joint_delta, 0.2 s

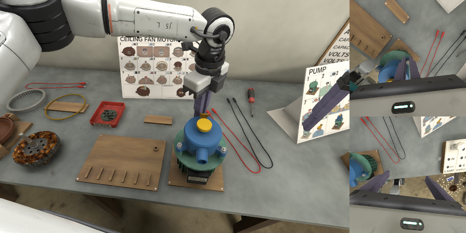R joints 102 57 -83 103 -80 105 -126, 441 -287 278, 0 0 -100, -11 -99 0, 128. L joints 105 12 -108 78 -72 79 122, 504 32 185, 0 0 -100, 86 -51 0, 12. Torso joints 372. Base. Head 15 48. Camera 146 20 560, 65 17 -74, 26 -97 0

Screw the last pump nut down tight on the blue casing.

L482496525486480518235488 B500500500 E501500
